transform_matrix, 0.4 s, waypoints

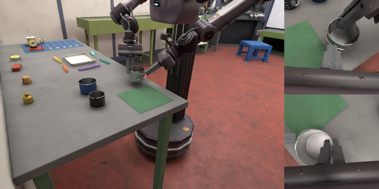R 509 232 65, 28 38 -88, 82 -58 1, 6. L 455 298 70, 63 -44 -64, -58 -82 0, 0. Camera 925 869 364, -53 -69 -48, -80 60 3
right matrix: 0.505 0.818 0.277 0.509 0.724 -0.576 0.381 0.232 0.471 0.008 -0.882 0.065; gripper: 0.006
left matrix: 0.522 -0.579 0.626 0.455 -0.372 -0.815 -0.444 0.298 0.767 -0.001 -0.641 0.070; gripper: 0.000

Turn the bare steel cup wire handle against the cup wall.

right matrix: 0.509 0.814 0.280 0.508 0.717 -0.581 0.386 0.234 0.476 0.004 -0.879 0.066; gripper: 0.000
left matrix: 0.530 -0.574 0.624 0.455 -0.371 -0.819 -0.438 0.309 0.763 0.001 -0.647 0.074
